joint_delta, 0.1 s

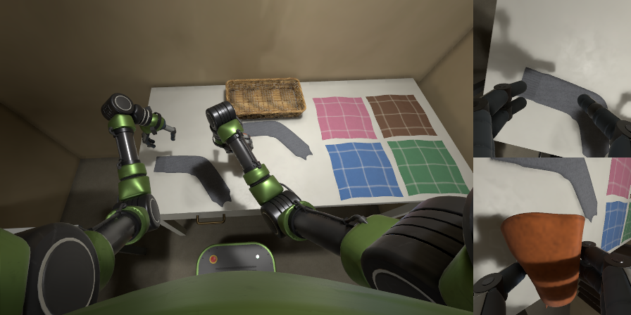R joints -29 20 89 3 -107 116, 524 -55 930, 5 -60 -80, 6 -79 61, 28, tips 0 -21 145, 12 24 147, -12 23 146. L joints 15 20 89 42 -104 102, 583 281 927, 0 0 -100, 25 -97 0, 65, tips 0 42 146, 12 -40 147, -12 -40 147. Torso joints 677. Base. Head -3 62. Camera 98 -2 1663, 47 -3 -88, -5 -100 0

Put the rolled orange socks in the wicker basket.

R540521516519471483499t500501500m500500500 L500500500500500500501t500500500i500500500m500500500
